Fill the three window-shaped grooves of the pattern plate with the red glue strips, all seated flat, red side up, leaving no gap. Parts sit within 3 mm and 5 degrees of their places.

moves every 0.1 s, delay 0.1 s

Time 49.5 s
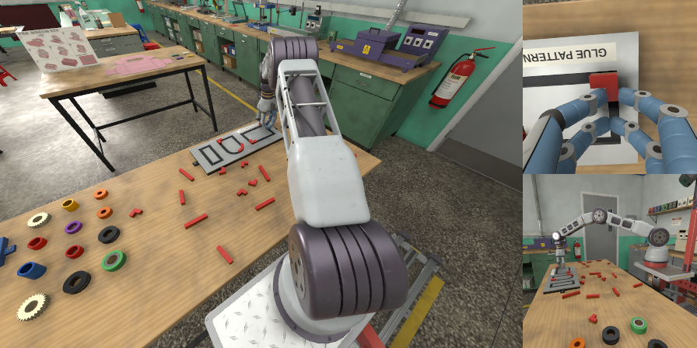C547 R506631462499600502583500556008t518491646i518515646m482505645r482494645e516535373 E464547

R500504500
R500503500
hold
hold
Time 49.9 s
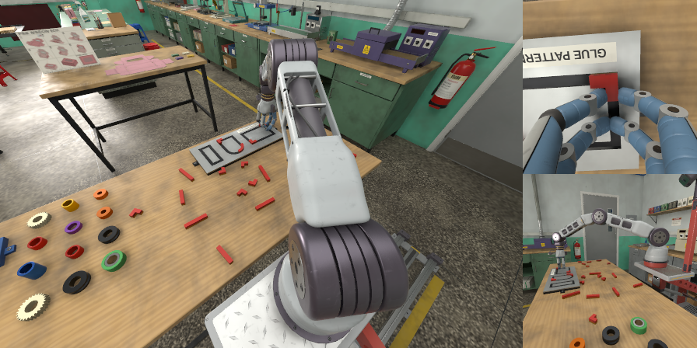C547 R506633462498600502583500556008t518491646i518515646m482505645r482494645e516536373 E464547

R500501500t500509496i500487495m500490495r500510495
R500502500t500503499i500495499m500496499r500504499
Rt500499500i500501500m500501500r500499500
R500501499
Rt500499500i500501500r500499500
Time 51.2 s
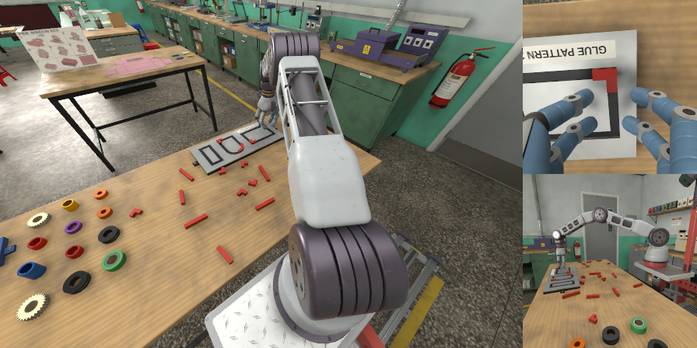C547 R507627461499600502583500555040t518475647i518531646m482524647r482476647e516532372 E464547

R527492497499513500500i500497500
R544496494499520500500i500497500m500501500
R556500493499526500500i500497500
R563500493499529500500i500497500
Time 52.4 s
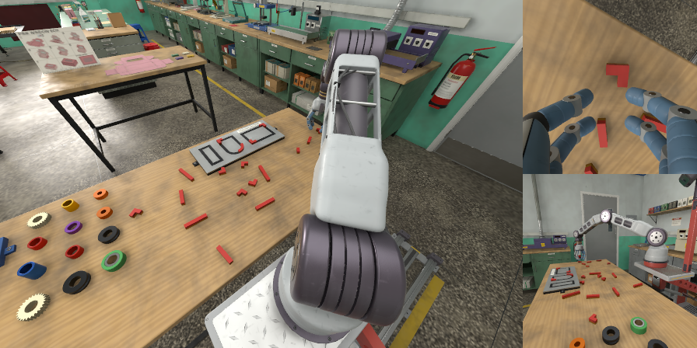C547 R572630452498600497589500454035t518475647i518526646m482525647r482475647e551532369 E464547

R506506499
hold
hold
hold
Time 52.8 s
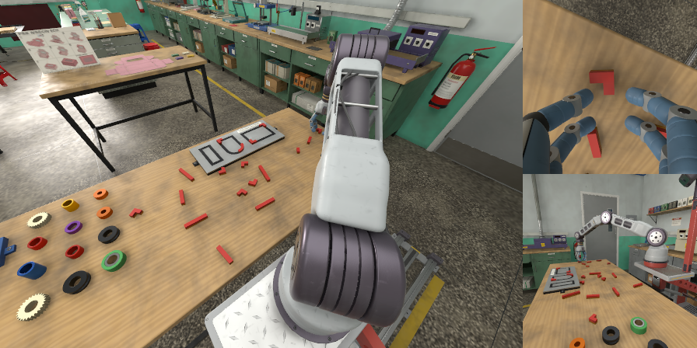C547 R574631452499600498587500452035t518475647i518526646m482525647r482475647e552533369 E464547

R499506500t500502500i500499500m500498500r500502500
R500511500t500505500i500496500m500494500r500505500
R500512500r500505500
R500508500t500505500i500496500m500494500r500505500
Rt500505500i500496500m500494500r500505500
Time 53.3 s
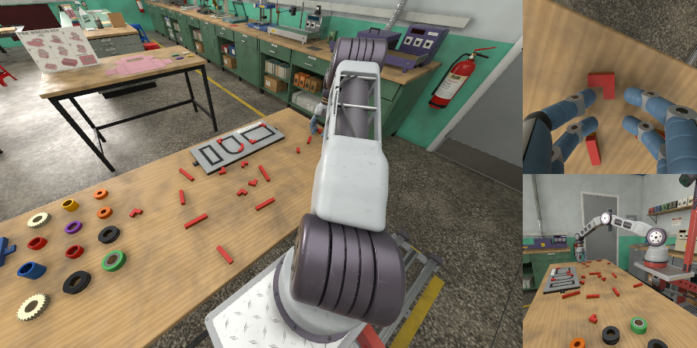C547 R574635452499600498588500452027t518479647i518522646m482520647r482479647e552535370 E464547

Rt500505500i500496500m500494500r500505500
R500500500t500505500i500496500m500494500r500505500
Rt500505500i500496500m500494500r500505500
Rt500505500i500496500m500494500r500505500
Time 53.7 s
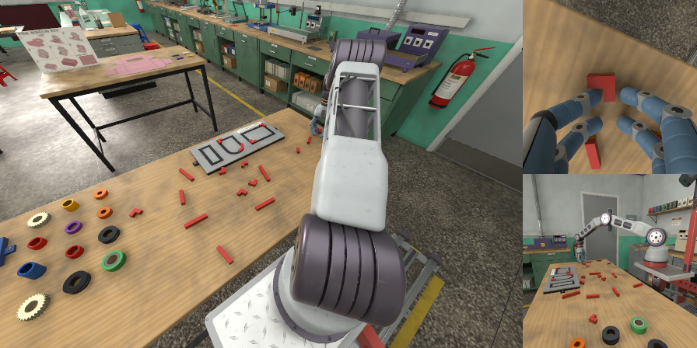C547 R574636452499600498588500452017t518485647i518518646m482514647r482485647e552535370 E464547

Rt500505500i500496500m500494500r500505500
Rt501505500i500496500m500494500r500505500
Rt501500500i500501500m500495500r500505500
Rr500506500
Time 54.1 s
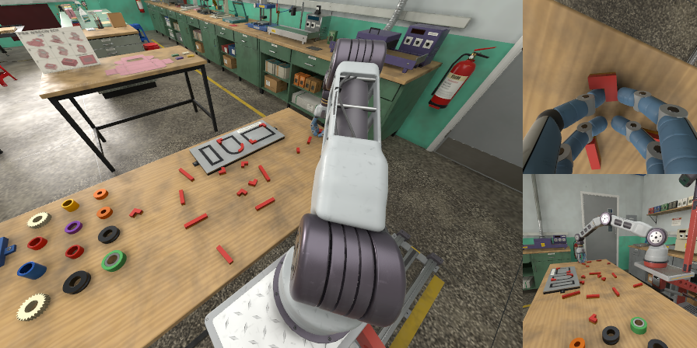C547 R574636452499600498588500452010t518489647i518516647m482507647r482490647e552535370 E464547

Rt500504499i500496499m500497499r500503499
Rt500509497i500489497m500491495r500508496
Rt500513495i500483494m500485492r500514493
Rt500513494i500481492m500483491r500515492
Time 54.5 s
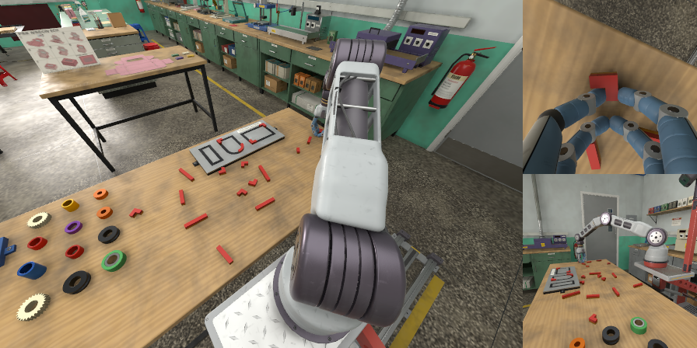C547 R574636452499600498588500452009t519491647i518515647m482505647r482493646e552535370 E464547

Rr500515492
Rr500515492
hold
Rt500509496i500486495m500488494r500511495
Rt500503498i500495498m500496498r500504498
Rt500499500i500501500m500501500r500499500
hold
Ri500501500m500501500
Rt500499500i500501500r500499500
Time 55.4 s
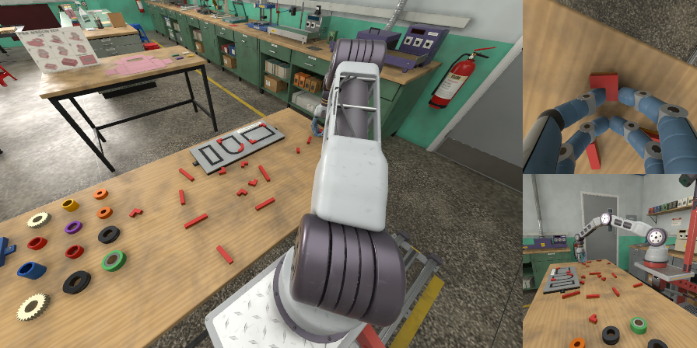C547 R574636452499600498588500452012t519489647i518517647m482507647r482492646e552535370 E464547

Rt500497500i500503500m500502500r500497500
Rt500493500i500506500m500508500r500493500
Rt500491500i500509500m500513500r500489500
Rt500490499i500510499m500515500r500487500
Rt500492499i500508499m500513500r500489500
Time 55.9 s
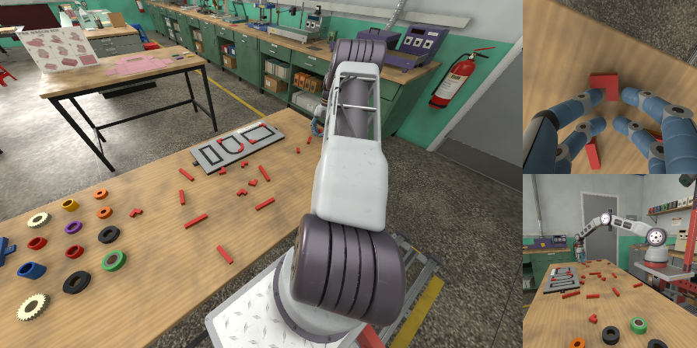C547 R574636452499600498588500452027t519481647i518524647m482515647r482484646e552535370 E464547

Rt500495500m500508500
Ri500501500
Ri500499500
Ri500498500
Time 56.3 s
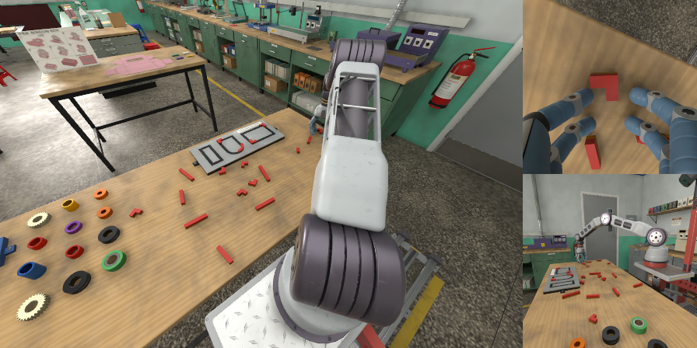C547 R574636452499600498588500452038t519475647i518529646m482525647r482475646e552535370 E464547

R500496500i500497500
R500492500i500497500
R500489500
R500489500
R500493500
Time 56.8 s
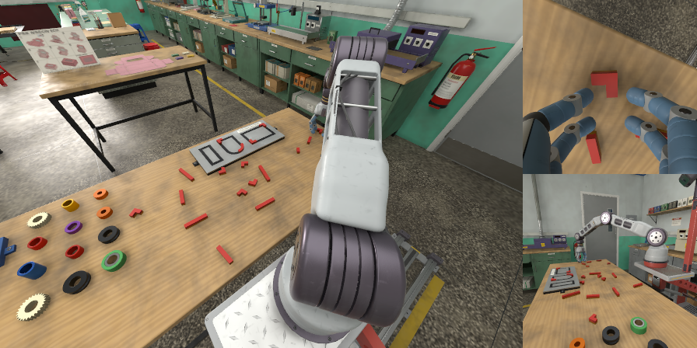C547 R574632452499600498588500452035t519475647i518526646m482525647r482475646e552533369 E464547

R500498500
R500500500
hold
R500501500t500502500m500498500r500501500
R502506499500499500500t500506500i500496500m500495500r500504500
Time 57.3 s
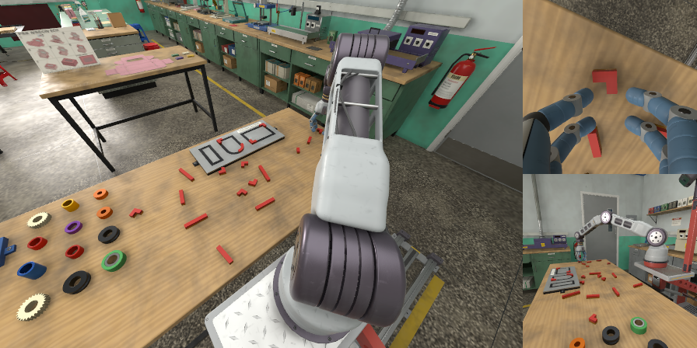C547 R574631452499600498588500452035t519475647i518526646m482525647r482475646e552533369 E464547

R503511499
R502511499t500506500i500496500m500495500r500504500
R501508500t500506500i500496500m500495500r500504500
R500504500500499500500t500506500i500496500m500495500r500504500
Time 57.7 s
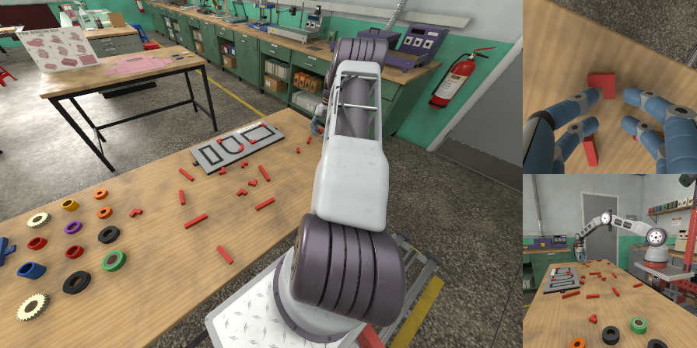C547 R575635452499600498588500452023t519483647i518521646m482519647r482480646e553535370 E464547

R500502500t500506499i500496500m500495500r500504500
Rt500506500i500496500m500495500r500504500
Rt500505500i500496500m500495500r500504500
Rt500505500i500496500m500495500r500504500
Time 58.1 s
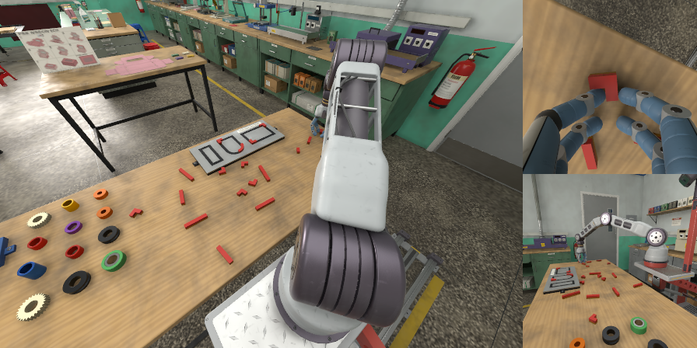C547 R575636452499600498588500453012t519490647i518517646m482513647r482484646e553535370 E464547

Rt499500500i500501500m500495500r500504500
Rm500495500r500504500
Rt500499499m500495500r500504500
Rm500495500r500504500
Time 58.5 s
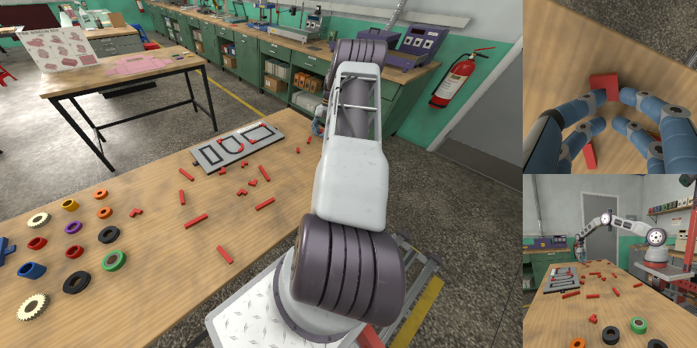C547 R575636452499600498588500453013t518489647i518518646m482508647r482489646e553535370 E464547

Rr500505500
Rr500505500
Rr500505500
Rt500503499i500496499m500494497r500504498
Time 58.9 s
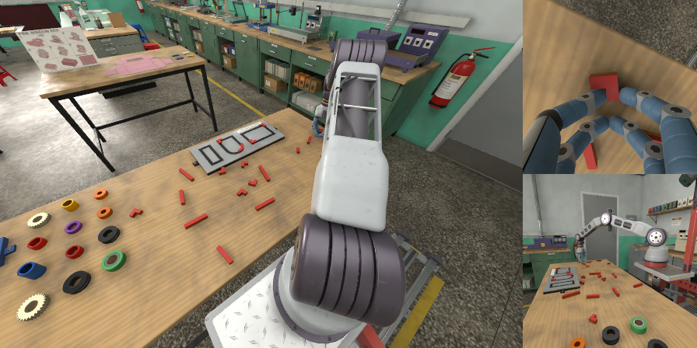C547 R575636452499600498588500453013t519489646i518518646m482506647r482492647e553535370 E464547

Rt500507497i500489496m500487494r500510494
Rt500502500i500498500m500498499r500503499
Rt500502499i500496499m500494497r500507498
R500499500t500506497i500490497m500488494r500513495
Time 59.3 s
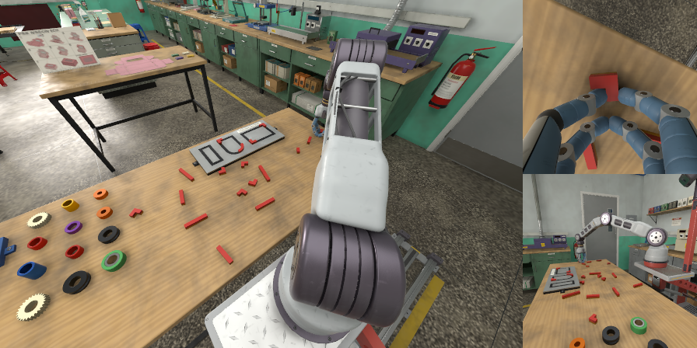C547 R575636452499600498588500453011t519490646i518517646m482505647r482493647e553535370 E464547

R500494500t500510495i500484494m500482491r500518491
R500487500i500485494
R500479500
R497475500500501500500
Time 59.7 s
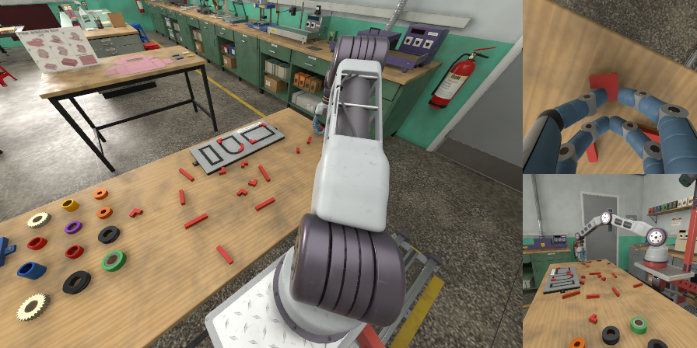C547 R575631452499600498588500453008t519491646i518515646m482504646r482494646e552533369 E464547

R486480499500503500500
R472488498500506500500
R456495496500509499500
R445498495500512499500
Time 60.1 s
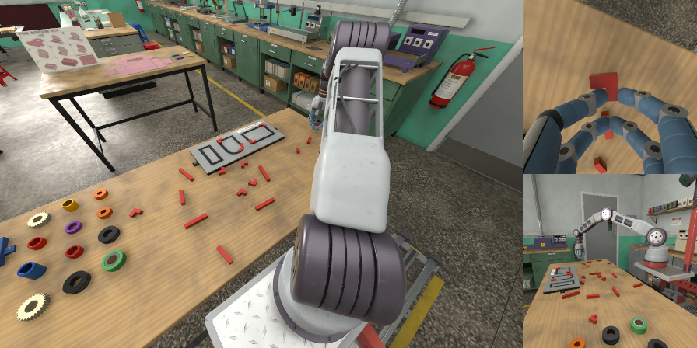C547 R563625451499600498584500446008t519491646i518515646m482504646r482494646e546525367 E464547

R438500494501513499500
R437500493501513499500
R437499494501513499500
R437501494501514499500
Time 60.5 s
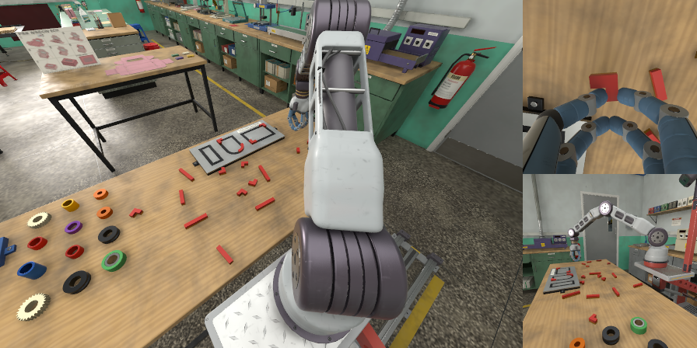C547 R536625449501600500572499430008t519491646i518515646m482504646r482494646e531518365 E464547

R438503494501514499500
R442505494500512500500
R454506496501509500500
R469507497501507500500
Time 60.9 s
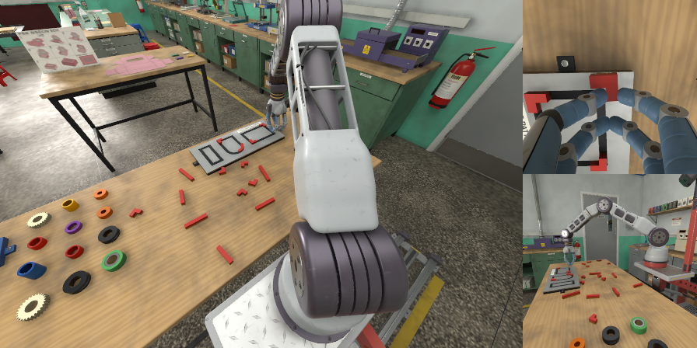C547 R512627447502600501558500419008t519491646i518515646m482504646r482494646e518517364 E464547

R484506498
R495504500
R499501500
hold
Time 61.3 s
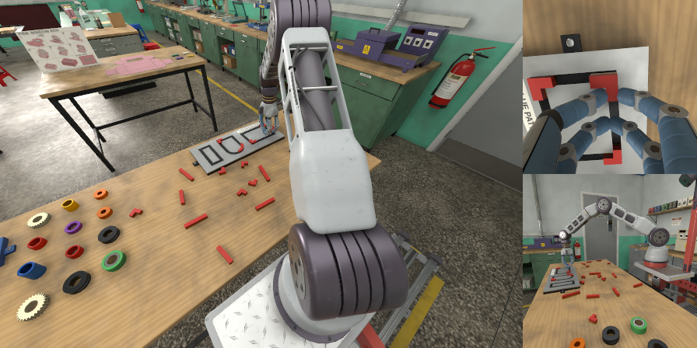C547 R508628446501600501556500417008t519491646i518515646m482504646r482494646e516518365 E464547

R500500500500500500500
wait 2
R500502499
R500505499500499500500
R500508499
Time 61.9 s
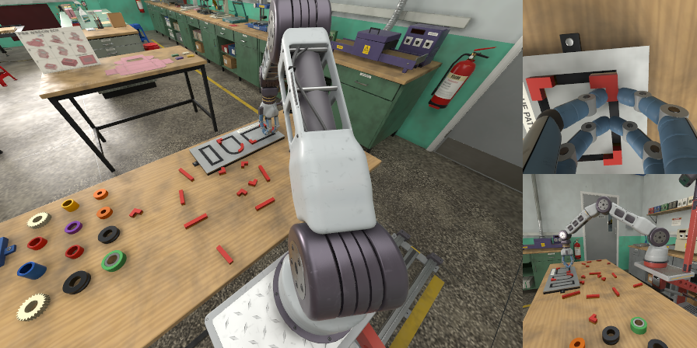C547 R508629446501600501556500417008t519491646i518515646m482504646r482494646e516518365 E464547

R500508500500499499500
R500507500
R500505500
R500503500
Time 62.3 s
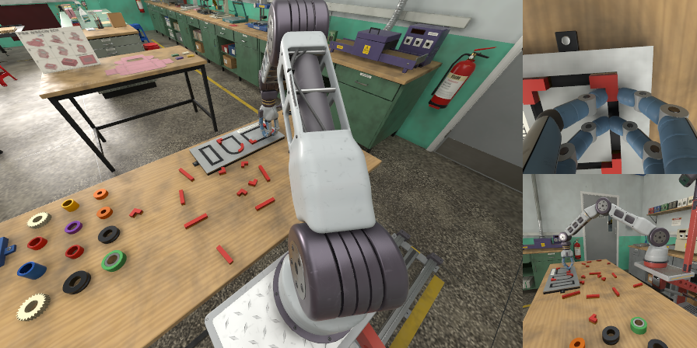C547 R508633446502600501557500418008t519491646i518515646m482504646r482494646e515520366 E464547

R500502500
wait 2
R500502500t500505498i500493497m500491496r500509496
Rt500499500i500499500m500499500r500501500
Ri500501500m500501500r500499500
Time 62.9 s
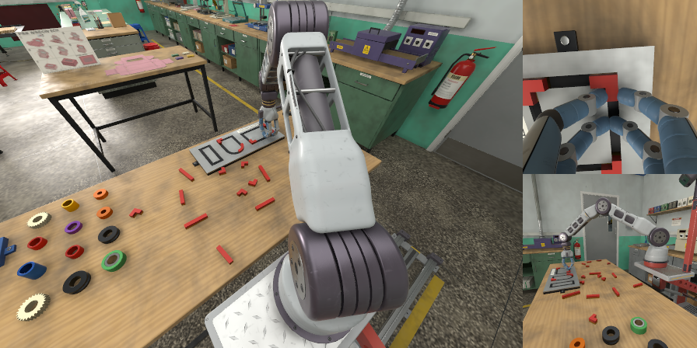C547 R508633446502600501557500418009t519491646i518516646m482505647r482494646e516520366 E464547

hold
Rt500500499i500501500m500500499r500498500
Rt500499500i500501500r500497501
R499500499t500495500i500505500m500503499r500493501
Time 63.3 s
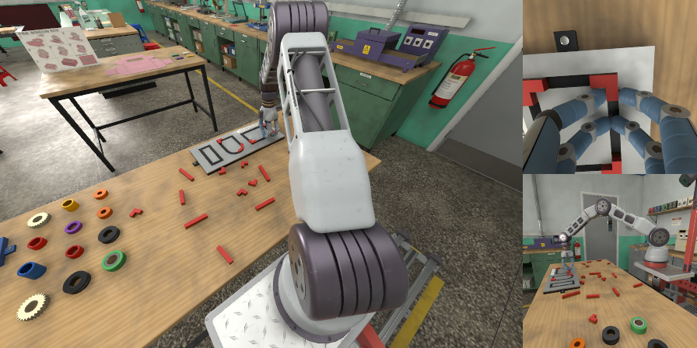C547 R508633446502600501557500418012t519489646i518517646m482508647r482494645e516520366 E464547

R498497499t500490500i500511500m500510499r500484501
R498493499t500488501i500513501m500515500r500478501
R499490500t500490501i500510500m500515500r500484500
R500487500i500505500r500493500
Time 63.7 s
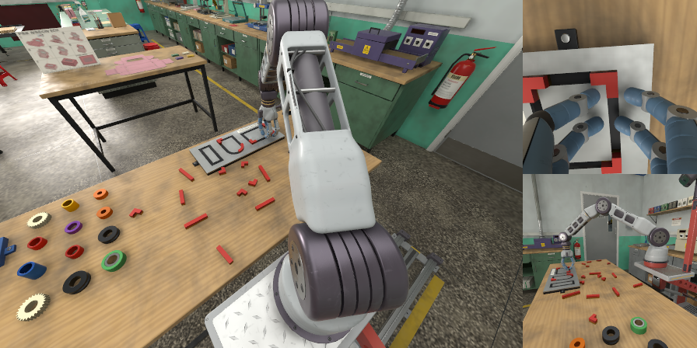C547 R507631445502600501557500418034t518478646i518528647m482518646r482477647e515518365 E464547

R502485498t500498500i500501500
R510487490500502501500i500498500r500501500
R519492480500504501500
R531497469500506501500i500497500
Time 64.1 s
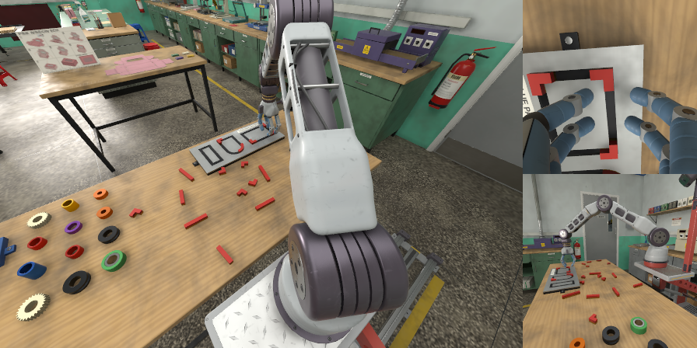C547 R510626443501600502555500417039t518475646i518530646m482525646r482474646e518512361 E464547

R539499461500508501500i500497500
R543499457499509501500i500497500
R542500456499508500500
R543500456499508500500
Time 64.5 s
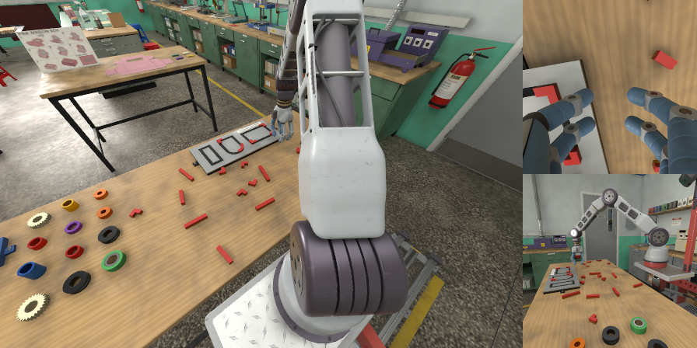C547 R527625426500600501545501411035t518475646i518526646m482525646r482474646e527500352 E464547

R543499456499509501500
R543499456499509501500
R543500456499508500500
R543500456499508500500
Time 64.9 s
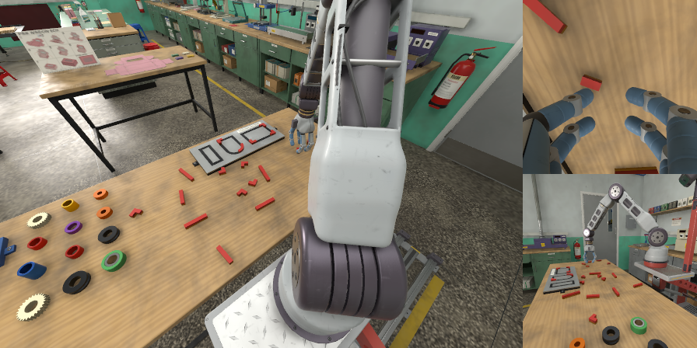C547 R545625407499600501533501406035t518475646i518526646m482525646r482474646e538491343 E464547

R543501456499509501500
R542504457499509501500
R539509459499508500500
R531512467499506500500
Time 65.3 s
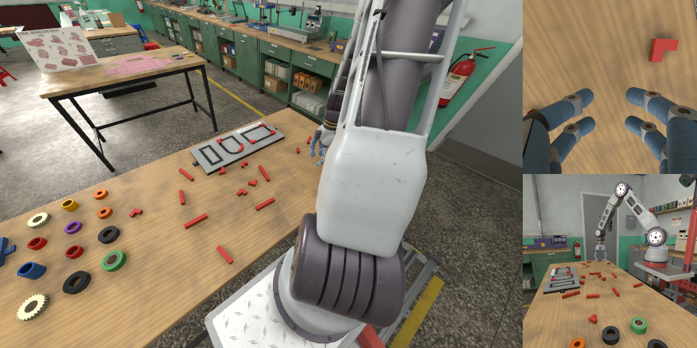C547 R564626388497600500521501402035t518475646i518526646m482525646r482474646e549487335 E464547

R522513478499504500500
R511511489
R504507496
hold
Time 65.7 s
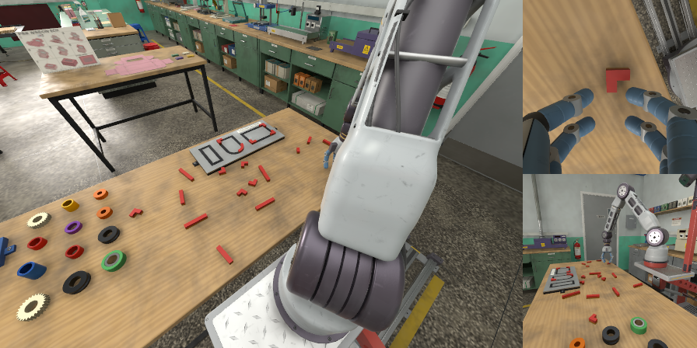C547 R571631379497600500516500401035t518475646i518526646m482525646r482474646e553488335 E464547

hold
hold
R500505500t500501500i500499500m500499500r500501500
R500511499t500505500i500495500m500495500r500505500
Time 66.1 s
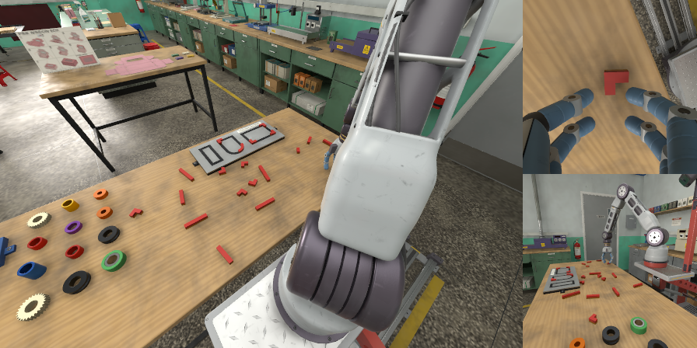C547 R572632379497600499516500401035t518475646i518526646m482525646r482474646e554489335 E464547

R499512499
R499508499t500505500i500495500m500495500r500505500
R500504500t500505500i500495500m500495500r500505500
Rt500505500i500495500m500496500r500505500
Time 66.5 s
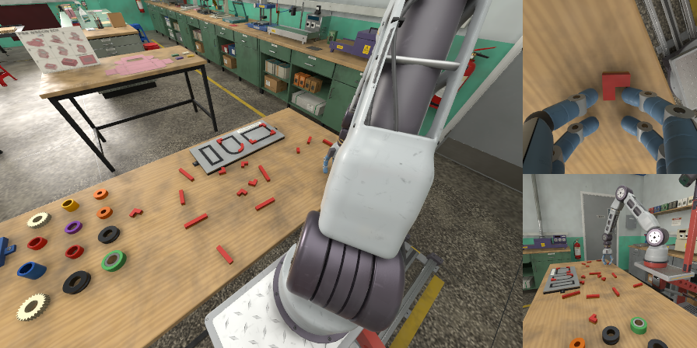C547 R571636379497600499516500401023t519481646i518520646m482520646r482480646e555491337 E464547

Rt500505500i500495500m500495500r500505500
Rt500505500i500495500m500495500r500505500
Rt500505500i500495500r500505500
Rt500505500i500495500m500495500r500505500
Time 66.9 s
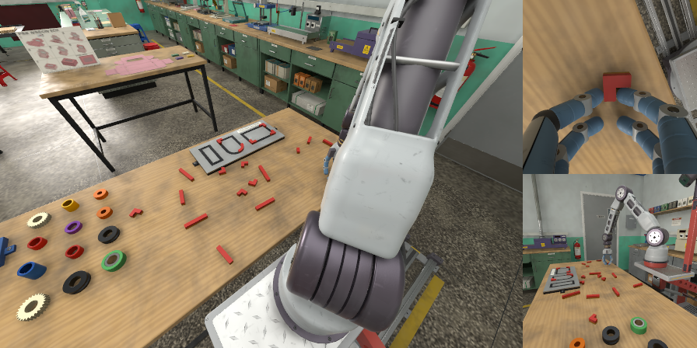C547 R572636379497600499516500401011t519487647i518515647m482514646r482486646e555491337 E464547

Rt500499500i500500499m500495500r500505500
Rt500499500i500500499m500495500r500505500
R500501500m500495500r500505500
Rm500495500r500505500
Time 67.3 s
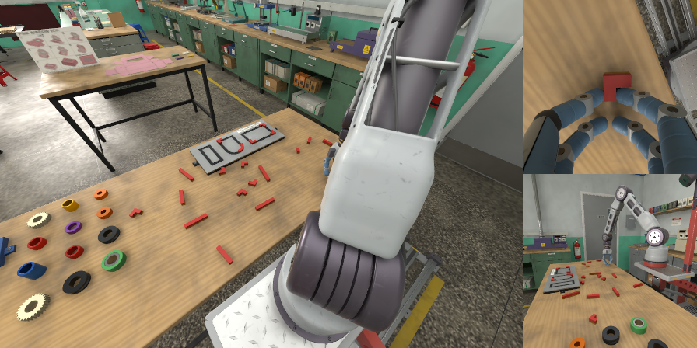C547 R572636379497600499516500401012t519487647i518515646m482509647r482491647e555491337 E464547

Rt500501499m500497500r500502500
Rt500506498i500494498m500495497r500505497
Rt500510496i500488496m500489494r500511494
Rt500512495i500484493m500485492r500515492
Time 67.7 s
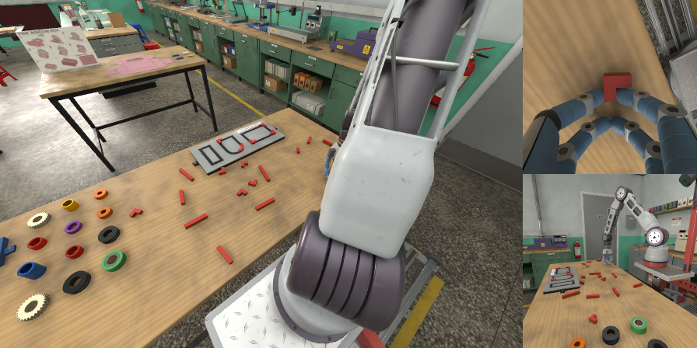C547 R572636379497600499516500401009t519489646i518514646m482506646r482494646e555491338 E464547

hold
Ri500484493
R500499500r500514493
R500493500
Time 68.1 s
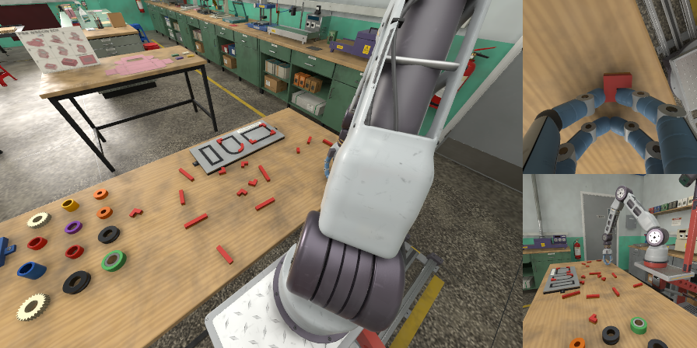C547 R572636379497600499516500401008t519489646i518513646m482505645r482494645e555491337 E464547

R500486500i500485494
R499478500
R497475502500498500500
R488479508500492500500
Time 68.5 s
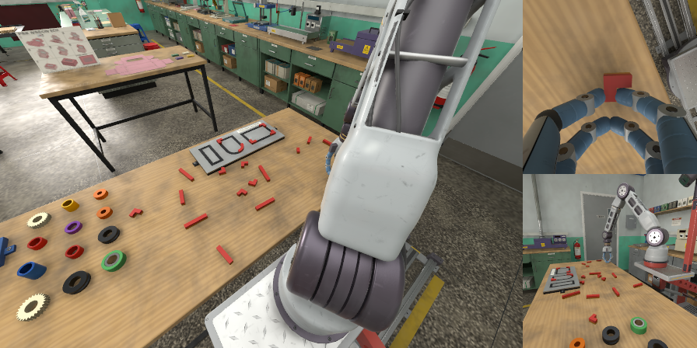C547 R571628379498600500517500401008t519489646i518513646m482505645r482494645e552486332 E464547

R477488516500485500500
R463496525501477501500
R452499533501470501500
R447500536501466500500
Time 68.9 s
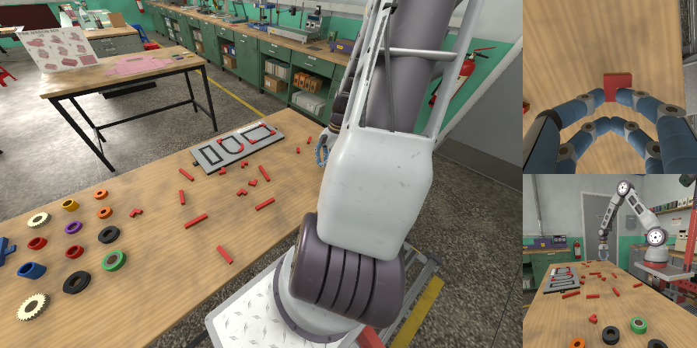C547 R556625389497600499548501412008t519489646i518513646m482505645r482494645e543486335 E464547

R446500536501466500500
R446500536501466500500
R446501537502466501500
R446500537502466501500
